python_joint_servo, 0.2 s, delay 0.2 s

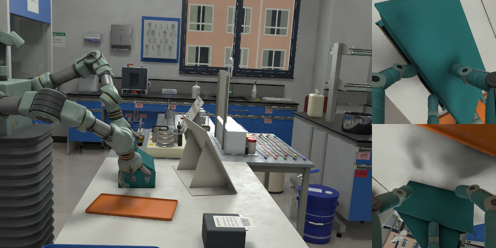R joints 101 36 -128 84 -49 38 25, 598 -135 908, 19 59 -78, -94 34 3, 75, tips 0 -45 146, 39 22 147, -40 23 147. L joints 120 6 -129 97 -95 62 70, 540 17 976, 29 2 -96, 95 7 29, 58, tips 0 37 144, 31 -20 144, -31 -20 145. Torso joints 355. Base. Camera 704 -1581 1389, 6 98 -17, 100 -5 5
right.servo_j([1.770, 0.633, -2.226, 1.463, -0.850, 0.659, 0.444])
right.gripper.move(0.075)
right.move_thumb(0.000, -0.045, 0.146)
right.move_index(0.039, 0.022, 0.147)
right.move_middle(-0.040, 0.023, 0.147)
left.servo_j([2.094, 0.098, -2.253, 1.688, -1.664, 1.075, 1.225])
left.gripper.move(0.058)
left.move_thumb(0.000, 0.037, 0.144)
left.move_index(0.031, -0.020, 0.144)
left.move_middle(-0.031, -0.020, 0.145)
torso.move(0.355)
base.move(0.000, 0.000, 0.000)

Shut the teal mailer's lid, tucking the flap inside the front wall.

right.servo_j([1.774, 0.609, -2.263, 1.459, -0.871, 0.647, 0.471])
right.gripper.move(0.060)
right.move_index(0.038, 0.022, 0.146)
right.move_middle(-0.008, 0.015, 0.139)
left.servo_j([2.082, 0.098, -2.255, 1.685, -1.685, 1.069, 1.240])
left.gripper.move(0.054)
left.move_thumb(0.000, 0.037, 0.145)
left.move_index(0.030, -0.017, 0.144)
left.move_middle(-0.030, -0.017, 0.145)
torso.move(0.354)
